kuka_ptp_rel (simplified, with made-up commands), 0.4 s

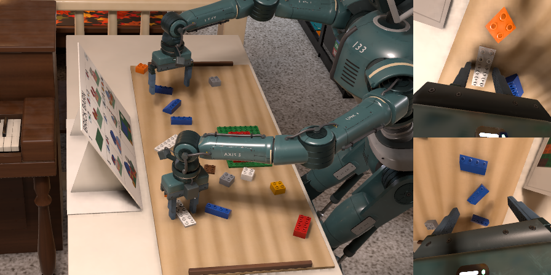R joints 96 2 -109 34 -71 84 -89, 628 -85 93, 0 1 -100, 87 49 1, 110. L joints 83 44 -92 53 90 -82 -53, 581 398 21, -1 0 -100, -89 -45 1, 48. Torso joints 344. Base. Camera 653 1668 1189, -7 -80 -59, -100 2 9

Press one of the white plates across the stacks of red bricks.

R: PTP_REL {A1 -0.01, A2 -0.03, A3 0.00, A4 -0.06, A5 0.00, A6 0.01, A7 -0.02}
L: PTP_REL {A1 -0.03, A2 0.11, A3 0.03, A4 0.26, A5 -0.12, A6 0.19, A7 0.21}
L: GRIP(0.0)
